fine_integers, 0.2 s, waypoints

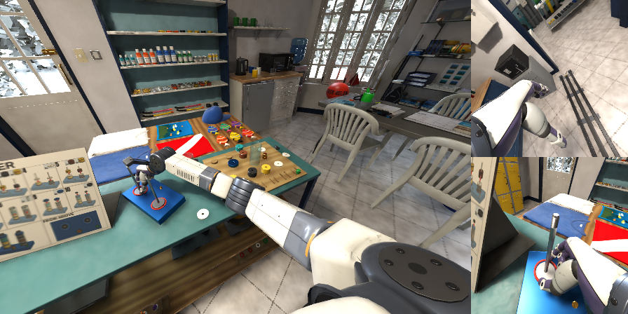R 722 102 53, -9 48 -87, 98 21 1, 26, tips 15 17 124, 15 71 125, 6 45 64, -10 42 57, -22 41 52. L 100 731 304, 0 0 -100, 12 -99 0, 96, tips 15 12 123, 21 -106 124, 4 -106 125, -13 -107 122, -28 -104 102. Base. Head -28 37. Camera 127 -41 556, 71 -38 -60, -47 -88 0
72226,10176,5299,-17022,-21131,-4567,2632,1519,1664,12398,1524,7134,12488,626,4457,6416,-975,4221,5729,-2203,4128,5168,10019,73094,30390,31351,1942,-68,9600,1503,1198,12309,2111,-10567,12423,398,-10621,12530,-1255,-10690,12154,-2815,-10437,10222,0,0,0,-4913,6422

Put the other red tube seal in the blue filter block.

72144,10221,4988,-17034,-21127,-4552,1132,1519,2664,12298,1624,6234,12288,626,4456,6312,-1075,4332,5617,-2174,4130,5178,10042,73084,30395,31350,1944,-69,9600,1503,1196,12309,2111,-10564,12424,398,-10617,12530,-1256,-10692,12153,-2816,-10435,10223,0,-3,0,-4913,6422
